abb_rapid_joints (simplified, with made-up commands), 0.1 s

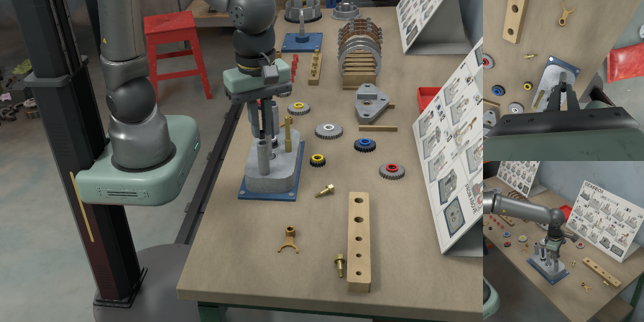R joints 40 5 8 108 -1 68 28, 389 -225 143, 0 0 -100, -87 -50 0, 11. Torso joints 342. Camera 550 -1071 638, -20 81 -55, 98 18 -9
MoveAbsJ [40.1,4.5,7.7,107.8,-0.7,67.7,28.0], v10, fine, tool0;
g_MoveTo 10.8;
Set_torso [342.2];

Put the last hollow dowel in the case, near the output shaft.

MoveAbsJ [40.0,4.7,7.7,108.5,-0.8,66.9,28.0], v30, fine, tool0;
g_MoveTo 0.0;
